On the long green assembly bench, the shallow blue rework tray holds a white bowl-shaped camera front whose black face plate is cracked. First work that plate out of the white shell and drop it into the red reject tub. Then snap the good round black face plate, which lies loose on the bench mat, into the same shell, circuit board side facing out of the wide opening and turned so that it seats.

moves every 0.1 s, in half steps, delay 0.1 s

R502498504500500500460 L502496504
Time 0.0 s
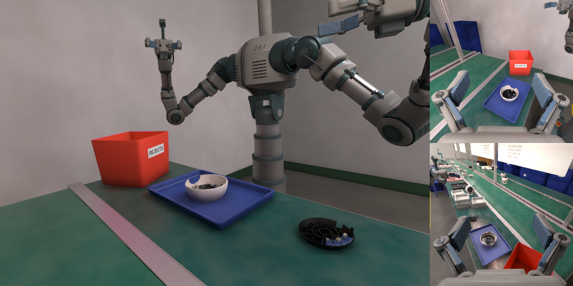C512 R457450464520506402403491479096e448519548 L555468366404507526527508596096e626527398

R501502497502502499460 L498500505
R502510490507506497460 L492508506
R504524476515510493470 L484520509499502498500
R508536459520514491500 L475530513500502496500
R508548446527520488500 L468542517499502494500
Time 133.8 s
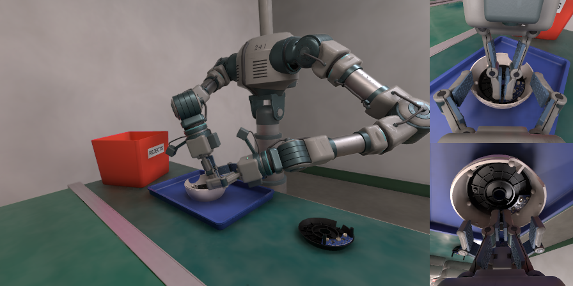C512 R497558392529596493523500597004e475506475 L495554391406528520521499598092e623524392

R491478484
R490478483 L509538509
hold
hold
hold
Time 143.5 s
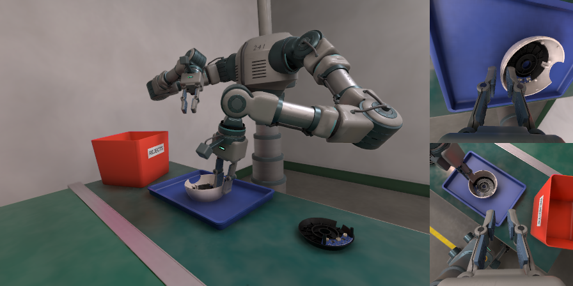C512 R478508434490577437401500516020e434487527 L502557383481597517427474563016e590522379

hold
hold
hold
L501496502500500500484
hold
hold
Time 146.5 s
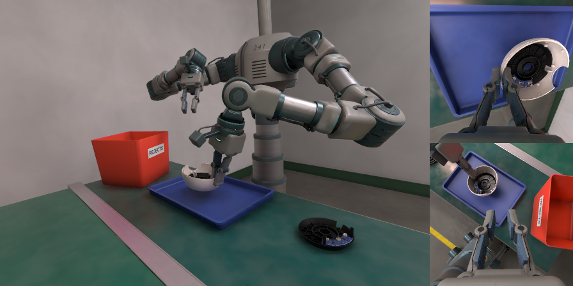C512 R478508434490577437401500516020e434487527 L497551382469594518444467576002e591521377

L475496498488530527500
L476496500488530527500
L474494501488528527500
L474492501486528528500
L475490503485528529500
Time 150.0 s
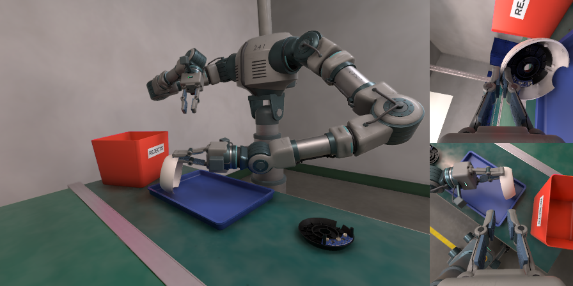C512 R479508434490577437401500516020e434487527 L473539396401494512496598517002e603521380

L502498504
hold
hold
hold
R503504501498500501480 L501498502
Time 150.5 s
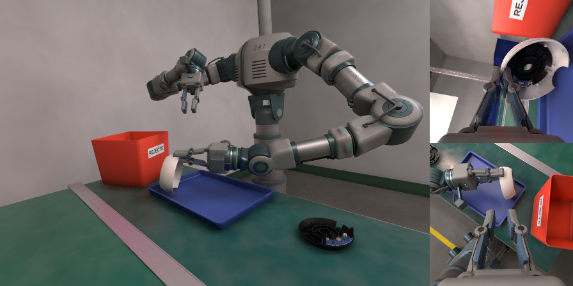C512 R478508434490577437401500516020e434487527 L474539397401492512494599516002e604521380

R505510498496498500500 L501502502
R508522494494494501500 L503504503
R509532491492492501500 L506504504
R510540489491490500500 L510506502498500501500
R513546485489488500500 L516510501
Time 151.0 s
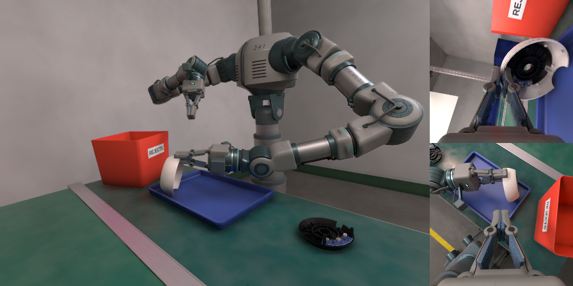C512 R481516432493573432401500511000e436494529 L475540397401491512493598516002e604521380

R513550485487488501500 L521512502
R513550485487488501500 L522514501499500494500
R513550485488488499500e513534518 L524516500
R513548485488488499500e512532517 L524516500499500492500
R511544486489490500500e513530514 L524518500498500490500
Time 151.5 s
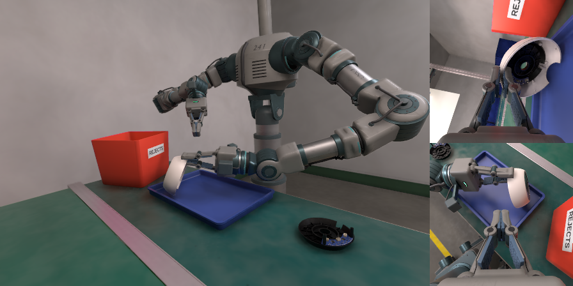C512 R484530427501566425400501499000e439505534 L480541396401490512492598516005e608518379

R510538489492492501500 L520518500
R507524492494494501500 L515516500498500490500
R505514496496496500500 L511514500
R502506499497498499500 L506512499
hold
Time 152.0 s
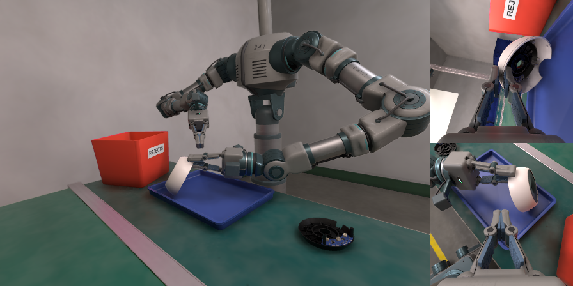C512 R486537425505562421400500494000e441509535 L483543396401492513494599516006e610516379

hold
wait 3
R497496499
hold
hold
hold
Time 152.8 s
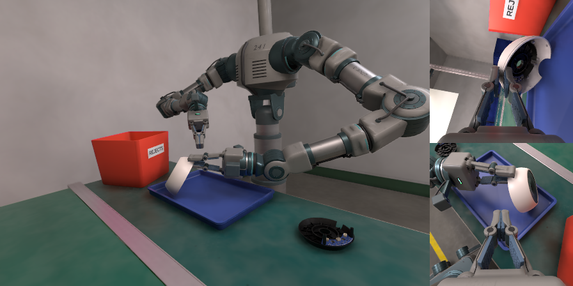C512 R486537425505562421400500494000e441509535 L483543396401492513494599516006e610516379

L504508500499498492510
L507508501
L506496504498496496500
L509494505497496499500
L510494507497496499500
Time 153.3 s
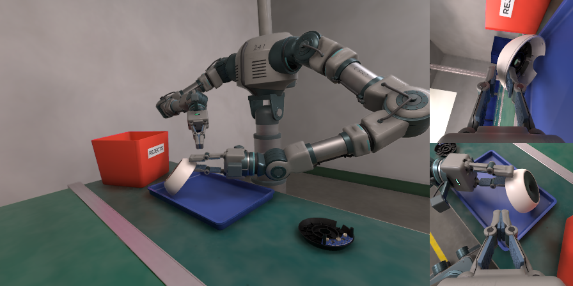C512 R486537425505562421400500494000e441509535 L485544396401495510497599515017e612517380

L510492507499496498500
hold
R501498502 L504496505500498500500
L503496503498498501500
L502496504
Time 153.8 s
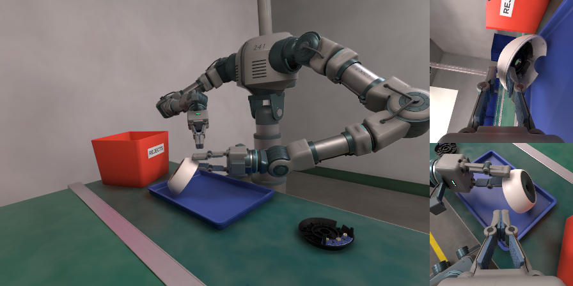C512 R486537424505562421400500494000e441509535 L486543397400496508497599514017e615518382

hold
hold
L505496502497498497518
L510498502493498494500
L514504502491498491500
